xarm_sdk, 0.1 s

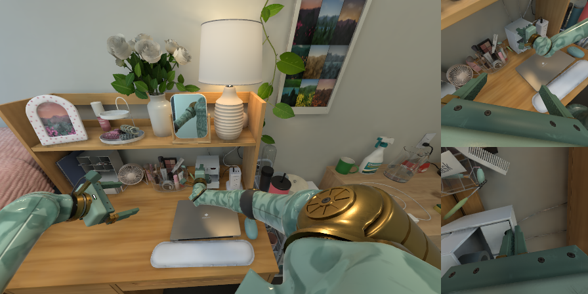R 632 -488 174, 71 -71 0, -1 0 100, 4. L 570 -102 306, 24 -74 -62, -94 0 -35, 110. Camera 104 -67 711, 57 -63 -52, -74 -67 0
right.set_servo_cartesian([631.9, -487.7, 174.1, 89.8, -0.3, 45.0])
right.set_gripper_position(28)
left.set_servo_cartesian([570.0, -101.9, 306.4, -150.4, -44.1, -111.4])
left.set_gripper_position(850)

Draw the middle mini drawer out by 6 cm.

right.set_servo_cartesian([631.0, -486.4, 176.3, 89.2, 0.0, 45.0])
right.set_gripper_position(2)
left.set_servo_cartesian([569.5, -101.5, 306.8, -150.4, -44.2, -111.5])
